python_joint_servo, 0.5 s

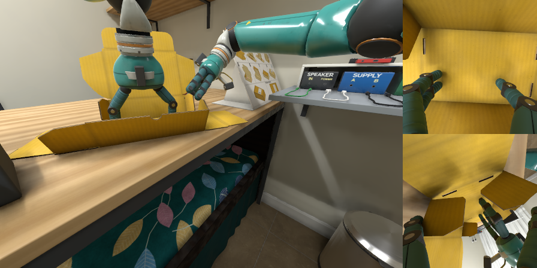R joints 92 33 -45 49 -72 91 33, 588 -15 897, -29 65 -71, -95 -10 29, 126, tips 0 -91 137, 12 103 128, -12 103 128. L joints 112 48 -88 101 -96 78 3, 520 78 860, 17 6 -98, 25 -97 -2, 98, tips 0 57 146, 12 -58 147, -12 -59 147. Torso joints 416. Base. Head -7 25. Camera 190 -12 979, 90 -11 -42, -12 -99 0
right.servo_j([1.602, 0.568, -0.785, 0.854, -1.261, 1.581, 0.573])
right.gripper.move(0.126)
right.move_thumb(0.000, -0.091, 0.137)
right.move_index(0.012, 0.103, 0.128)
right.move_middle(-0.012, 0.103, 0.128)
left.servo_j([1.958, 0.844, -1.541, 1.758, -1.671, 1.355, 0.045])
left.gripper.move(0.098)
left.move_thumb(0.000, 0.057, 0.146)
left.move_index(0.012, -0.058, 0.147)
left.move_middle(-0.012, -0.059, 0.147)
torso.move(0.416)
base.move(0.000, 0.000, 0.000)
head.move(-0.122, 0.435)

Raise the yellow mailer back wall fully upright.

right.servo_j([1.492, 0.676, -0.745, 1.144, -1.251, 1.516, 0.568])
right.move_thumb(0.000, -0.080, 0.141)
left.servo_j([1.944, 0.829, -1.561, 1.752, -1.691, 1.351, 0.053])
left.gripper.move(0.108)
left.move_thumb(0.000, 0.067, 0.145)
left.move_middle(-0.012, -0.058, 0.148)
head.move(-0.124, 0.434)
